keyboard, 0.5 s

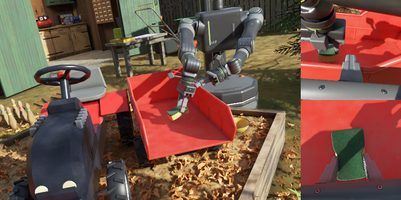R 79 451 1171, -36 93 -8, -21 1 98, 45. L 183 377 1266, -94 29 -18, -18 0 98, 0. Camera 687, -5 32 95, 99 15 0

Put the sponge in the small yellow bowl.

R> f1 w2 x1
